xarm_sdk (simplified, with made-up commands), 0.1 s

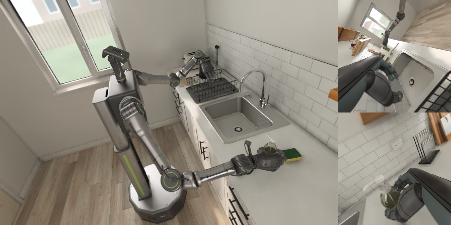R 741 -603 1066, 60 67 -45, 75 -66 0, 54, tips 18 14 148, 25 86 149, 4 85 149, -15 79 144, -33 81 130. L 748 197 1134, 29 -22 -93, 20 96 -16, 43, tips 18 -25 148, 28 -86 150, 8 -86 149, -12 -48 79, -26 -46 71. Camera 215 -1166 1880, 7 82 -57, 96 -21 -19
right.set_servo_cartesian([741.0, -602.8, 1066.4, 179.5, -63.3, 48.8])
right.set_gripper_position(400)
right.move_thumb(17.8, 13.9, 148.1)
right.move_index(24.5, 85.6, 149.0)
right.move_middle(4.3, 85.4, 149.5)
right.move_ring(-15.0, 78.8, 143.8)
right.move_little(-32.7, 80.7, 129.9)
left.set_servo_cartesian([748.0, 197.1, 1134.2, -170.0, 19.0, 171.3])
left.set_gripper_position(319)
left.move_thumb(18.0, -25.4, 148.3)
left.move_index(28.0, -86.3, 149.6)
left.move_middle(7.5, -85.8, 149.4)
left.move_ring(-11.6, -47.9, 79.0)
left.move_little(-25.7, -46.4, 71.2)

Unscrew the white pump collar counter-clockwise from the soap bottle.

right.set_servo_cartesian([747.2, -536.5, 1076.2, 179.9, -63.6, 48.7])
right.set_gripper_position(289)
right.move_thumb(20.7, 48.8, 141.9)
right.move_index(24.1, 65.4, 144.1)
right.move_middle(4.8, 73.5, 146.1)
right.move_ring(-14.9, 77.4, 143.4)
right.move_little(-32.6, 81.0, 129.9)
left.set_servo_cartesian([758.3, 185.1, 1131.4, -171.8, 20.8, 167.4])
left.set_gripper_position(321)
left.move_thumb(18.1, -25.4, 148.3)
left.move_index(28.0, -86.4, 149.6)
left.move_middle(7.5, -86.2, 149.9)
left.move_ring(-11.6, -48.0, 79.1)
left.move_little(-25.5, -46.4, 71.3)
